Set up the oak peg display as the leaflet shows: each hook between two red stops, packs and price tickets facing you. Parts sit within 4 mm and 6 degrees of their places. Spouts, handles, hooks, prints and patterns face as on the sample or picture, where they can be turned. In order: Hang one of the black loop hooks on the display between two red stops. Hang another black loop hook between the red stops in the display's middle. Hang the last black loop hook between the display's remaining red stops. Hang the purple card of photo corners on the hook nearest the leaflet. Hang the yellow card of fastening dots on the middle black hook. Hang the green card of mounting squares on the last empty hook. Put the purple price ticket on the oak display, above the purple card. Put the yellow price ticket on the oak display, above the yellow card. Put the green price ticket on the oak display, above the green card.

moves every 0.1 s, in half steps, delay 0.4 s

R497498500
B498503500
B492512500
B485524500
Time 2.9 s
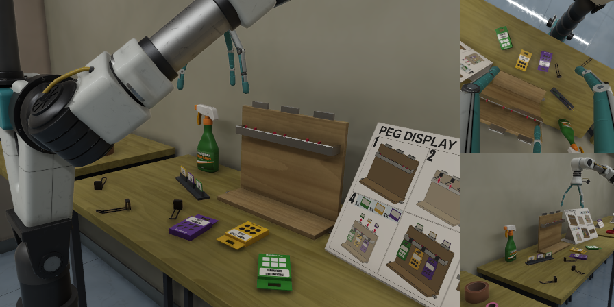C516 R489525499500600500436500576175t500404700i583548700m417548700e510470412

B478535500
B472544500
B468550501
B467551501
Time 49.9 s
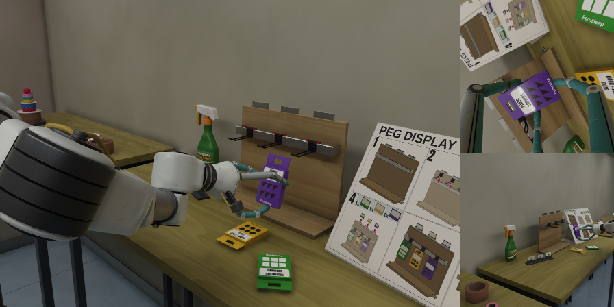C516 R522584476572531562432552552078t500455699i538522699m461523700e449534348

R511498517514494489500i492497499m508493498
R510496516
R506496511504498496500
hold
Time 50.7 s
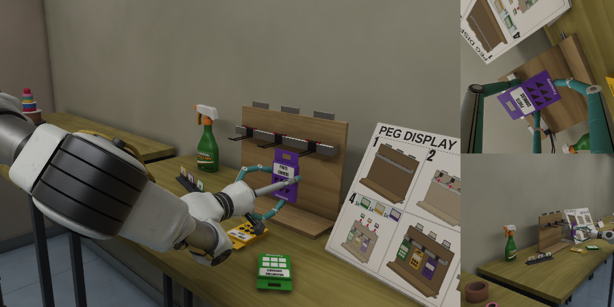C516 R530583481571501571439551561078t500455699i538523699m460522699e456537356

hold
hold
R508496511
R520498523499502499500
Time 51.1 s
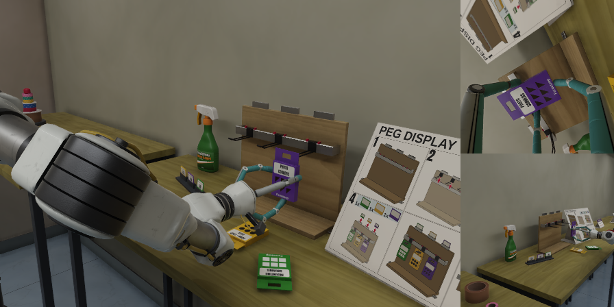C516 R530583481571501570439551561078t500455699i538523699m460522699e456537356

R532502536
R538508544
R541508544
R539506543
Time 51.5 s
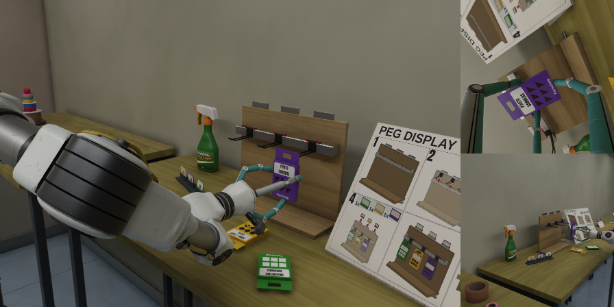C516 R531583483571501570440551561078t500455699i538522699m460523699e458538358

R531504534
R520502523
R508500511
R500498506
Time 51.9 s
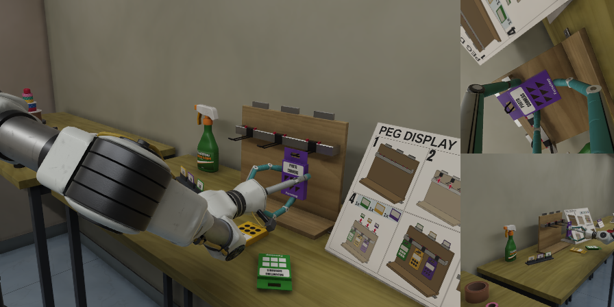C516 R538585490572501570440551561078t500455699i538522699m460523699e463540365

R497498503
hold
hold
hold
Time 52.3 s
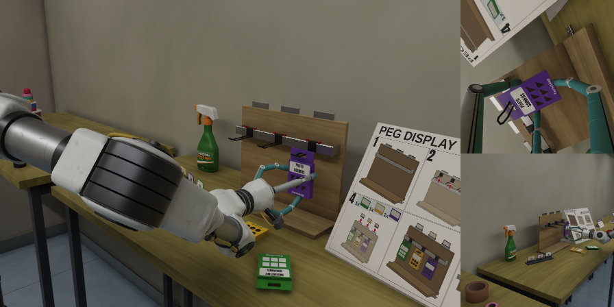C516 R542585492572501570440551561078t500455699i538522699m460523699e464541368

R496498501t500503500i497498500m504497500
R496500501t500501500i500500501m500500501
Rt500499500i501500500m499500500
Rt500498500i501501500m499501500
Rt500497500i502501499m498501499
Rt500497500i503502500
Rt500492500i508504500m493504500
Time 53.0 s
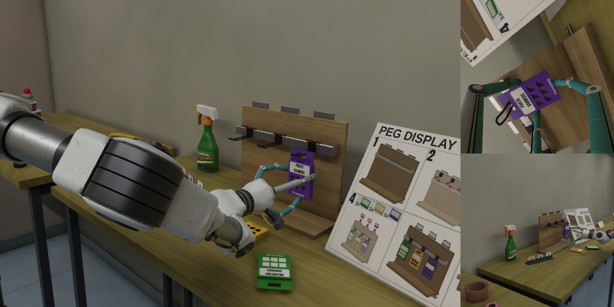C516 R542586493572501570440551561080t500454699i539523700m459524700e465541369

Rt500488500i512506500m490506500
hold
hold
R479496484m499501500
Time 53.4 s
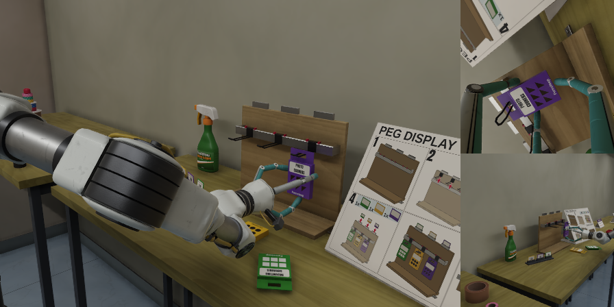C516 R541586493572501570440551561088t500449699i543525699m456525699e465541369

R465496470497500500500
R461494463484500501500
R465492467470498504500
R470490476460494505500
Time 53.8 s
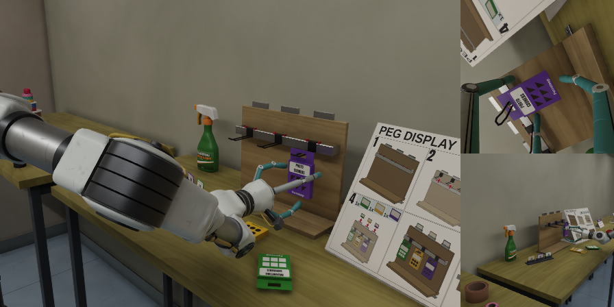C516 R541586492572501570440551561108t500440699i552530699m448530699e464541368

R470490479456492507500
R468492479455488505500
R463496480455484505500
R460504486455480505500
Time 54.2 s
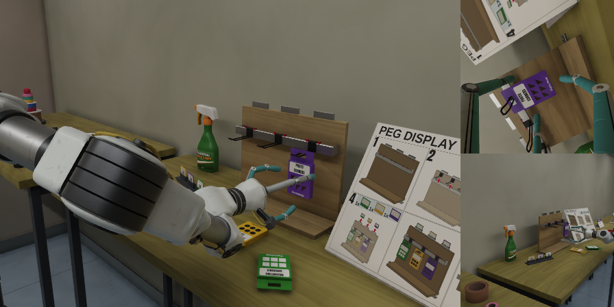C516 R536586486571512569439558553108t500440699i552530699m448530699e459538360

R459510493456478504500
R459518501458476505500
R460522505459476507500
R459524507458476508500
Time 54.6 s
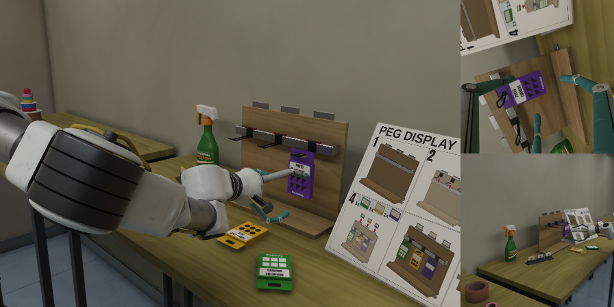C516 R530588483565532569433567532108t500440699i552530699m448530699e454534353

R458522508456476510500
R456518507456476512500
R455514505456478512500
R458510503456478515500
